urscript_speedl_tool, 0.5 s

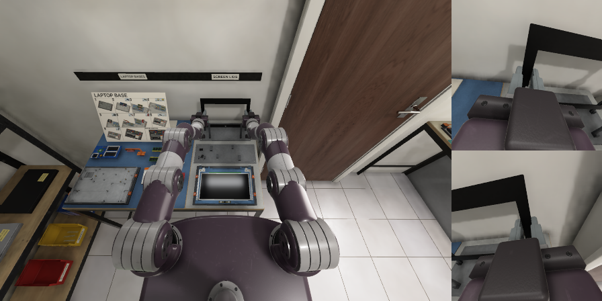R 137 708 778, -6 24 97, 100 1 6, 20. L -141 708 778, 8 24 97, 100 -2 -8, 20. Base. Head 0 55. Camera 850, 0 82 57, 100 0 0

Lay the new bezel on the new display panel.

speedl(in_tool([0.161, -0.003, -0.060, 0.00, -0.04, 0.01]), a=5) # right
rq_move(210) # right
speedl(in_tool([0.162, 0.004, -0.060, 0.00, -0.02, 0.00]), a=5) # left
rq_move(210) # left
set_base([0.000, 0.000, 0.000])
set_head([0.00, 0.00])
